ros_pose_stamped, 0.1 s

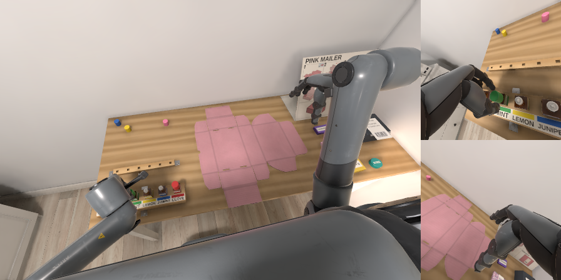R 436 -382 321, 0 0 -100, 100 0 0, 96, tips 17 -13 122, 29 106 123, 6 107 125, -18 107 121. L 367 232 93, -8 -7 -99, -79 -61 10, 18, tips 17 -22 123, 26 -70 125, 6 -44 75, -13 -41 67. Base. Camera 119 -15 713, 54 -12 -83, -21 -98 0
right_pose: {position: {x: 0.4358, y: -0.3816, z: 0.3211}, orientation: {x: 0.707, y: 0.707, z: 0.000, w: 0.000}}
right_gripper: {position: 0.0960}
right_thumb: {thumb_x: 0.0169, thumb_y: -0.0127, thumb_z: 0.1219}
right_index: {index_x: 0.0291, index_y: 0.1060, index_z: 0.1235}
right_middle: {middle_x: 0.0056, middle_y: 0.1070, middle_z: 0.1246}
right_ring: {ring_x: -0.0180, ring_y: 0.1068, ring_z: 0.1211}
left_pose: {position: {x: 0.3665, y: 0.2321, z: 0.0932}, orientation: {x: 0.897, y: -0.440, z: -0.019, w: 0.048}}
left_gripper: {position: 0.0181}
left_thumb: {thumb_x: 0.0167, thumb_y: -0.0222, thumb_z: 0.1235}
left_index: {index_x: 0.0256, index_y: -0.0699, index_z: 0.1251}
left_middle: {middle_x: 0.0056, middle_y: -0.0437, middle_z: 0.0748}
left_ring: {ring_x: -0.0131, ring_y: -0.0405, ring_z: 0.0668}
base: {forward: 0.0000, left: 0.0000, turn_left: 0.000}

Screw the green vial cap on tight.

right_pose: {position: {x: 0.4359, y: -0.3818, z: 0.3207}, orientation: {x: 0.707, y: 0.707, z: 0.000, w: 0.000}}
left_pose: {position: {x: 0.3646, y: 0.2294, z: 0.0893}, orientation: {x: 0.964, y: -0.261, z: -0.013, w: 0.047}}
left_gripper: {position: 0.0109}
left_thumb: {thumb_x: 0.0167, thumb_y: -0.0272, thumb_z: 0.1235}
left_index: {index_x: 0.0246, index_y: -0.0639, index_z: 0.1251}
left_middle: {middle_x: 0.0056, middle_y: -0.0436, middle_z: 0.0747}
left_ring: {ring_x: -0.0133, ring_y: -0.0405, ring_z: 0.0669}
